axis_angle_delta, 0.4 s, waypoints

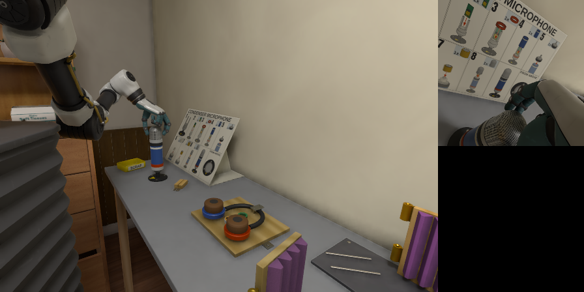R 556 -266 203, -1 0 -100, 14 -99 0, 50, tips 14 14 125, 24 79 125, 6 79 125, -10 41 57, -22 41 52. Base. Camera -410 -451 402, 96 -7 -26, -7 -100 2

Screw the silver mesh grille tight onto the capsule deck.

position: -0.1 0.0 0.0; rotation: 0.01 0.00 1.00 51.1; gripper: 5.3; thumb: 0.0 -0.1 0.0; index: 0.0 0.2 0.0; middle: 0.0 0.2 0.0; ring: 0.0 0.0 0.3; little: 0.0 -0.1 0.3
base: 0.0 0.0 0.0
